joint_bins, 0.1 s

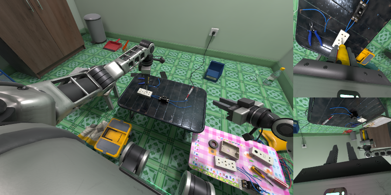R joints 20 39 -29 106 67 -43 -25, 510 -117 506, 57 68 -46, -77 64 0, 28. L joints 56 19 -35 47 39 -93 121, 580 268 420, 0 0 -100, -93 -36 0, 27. Torso joints 21. Base. Head 26 51. Camera 109 34 889, 57 28 -77, 45 -90 0

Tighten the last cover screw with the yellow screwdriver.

128 128 128 128 128 128 128 66 128 128 128 126 128 129 127 0 128 128 128 128 128 128
